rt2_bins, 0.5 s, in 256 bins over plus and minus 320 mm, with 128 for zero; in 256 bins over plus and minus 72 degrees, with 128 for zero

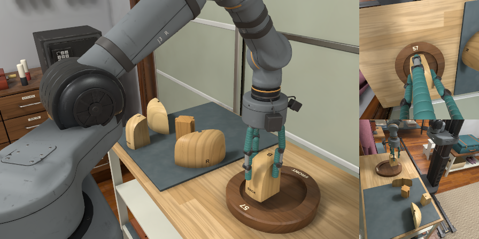R 574 130 135, -1 0 -100, -57 82 1, 63. Base. Camera 83 -356 612, 43 79 -44, 86 -50 -5

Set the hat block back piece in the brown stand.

0 128 128 120 129 128 129 149 128 128 128
